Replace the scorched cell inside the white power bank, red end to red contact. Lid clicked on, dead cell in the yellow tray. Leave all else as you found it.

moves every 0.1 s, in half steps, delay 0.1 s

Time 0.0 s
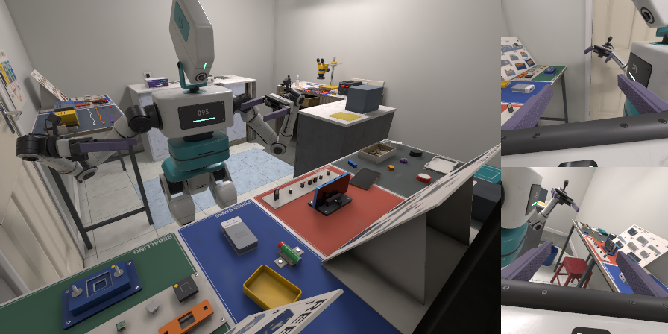C529 R405574424596507527528472408128e325616462 L501566484424508436435485575128e538631550

hold
R500494500 L500494500
R500482500e500482500 L500482500e500482500
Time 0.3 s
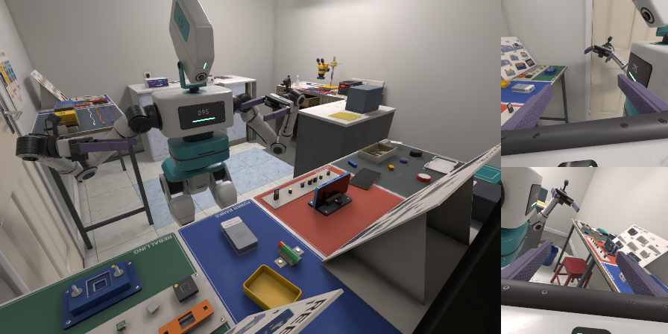C529 R405574424596507527528472408128e325616462 L501566484424508436435485575128e538631550

R500466500e500464502 L500466500e498466501
R500454500e500456500 L500454500e502456500
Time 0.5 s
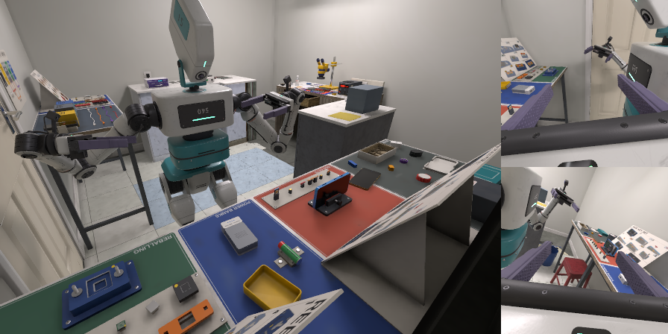C529 R405571424596507527528472408128e325614462 L502563484424508436435485575128e539629550

R500448500e499454494 L500448500e509450498
R500454500e499456498 L500454500e504454499
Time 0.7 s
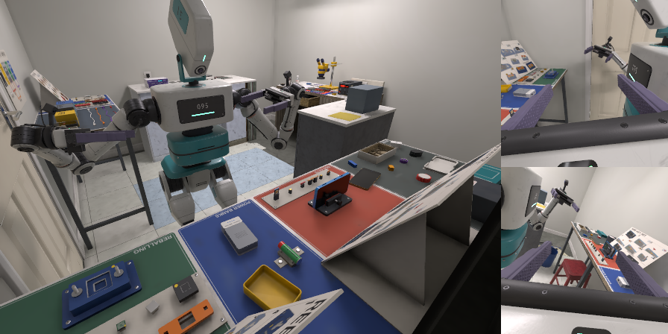C529 R405565424596507527528472408128e325609462 L501558484424508436435485575128e539624550

R500460500e500460500 L500460500e500460500
R500462500e500462500 L500462500e498462500
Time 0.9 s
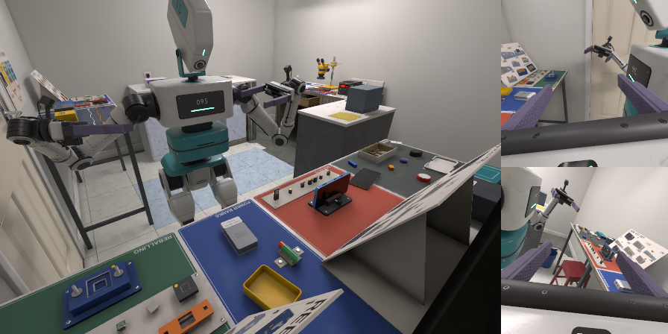C529 R405560424596507527528472408128e325604461 L501553484424508436435485575128e540619550

R500468500e501464504 L500468500e492468500
R500482500e503476507 L500482500e487480503
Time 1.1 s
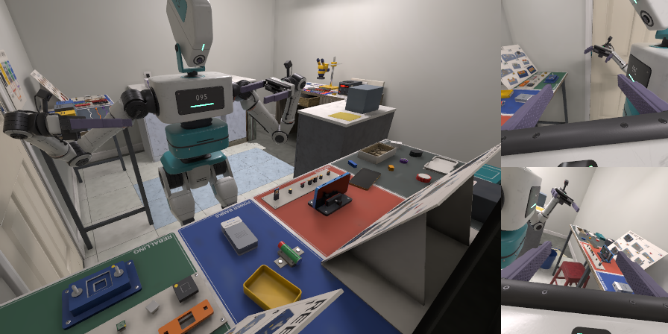C529 R405556424596507527528472408128e325600461 L502548484424508436435485575128e540615550

L500496500
R500502500
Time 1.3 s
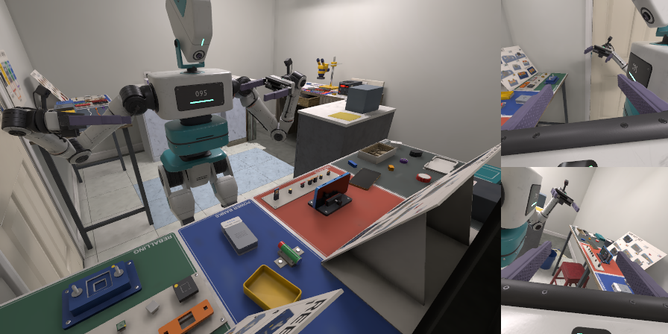C529 R405554424596507527528472408128e325597462 L501547484424508436435485575128e538612550

hold
hold
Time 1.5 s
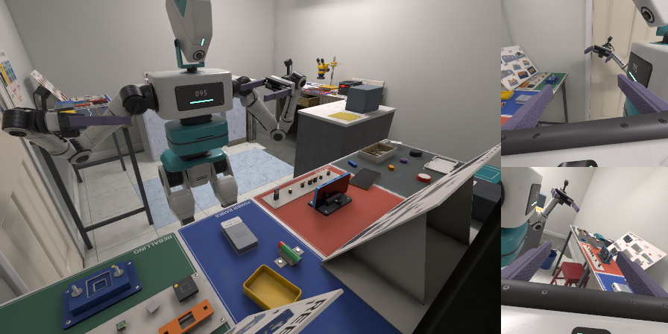C529 R405555424596507527528472408128e325597462 L502547484424508436435485575128e538612550

hold
B505500499
B518500497
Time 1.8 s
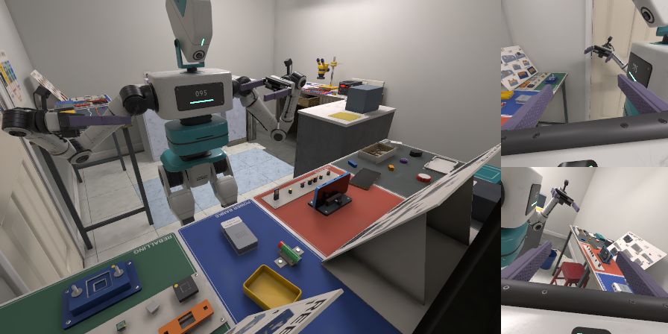C529 R405555424596507527528472408128e325597462 L501547484424508436435485575128e538612550

B533500494
B546500492
